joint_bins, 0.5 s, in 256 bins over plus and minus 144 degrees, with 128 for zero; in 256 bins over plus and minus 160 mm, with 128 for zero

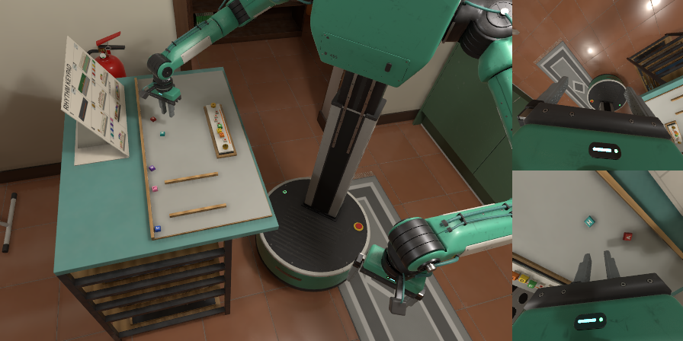R joints -38 38 29 96 48 -76 -20, 242 -645 80, 0 0 -100, 3 -100 0, 25. L joints 57 41 -61 93 66 -95 44, 630 245 303, 0 1 -100, 0 -100 -1, 110. Torso joints 888. Base. Camera 1039 115 1063, -57 -26 -78, -48 87 6

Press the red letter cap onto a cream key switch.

136 130 128 114 129 129 130 59 128 128 128 128 128 128 128 255 128 128 128 128
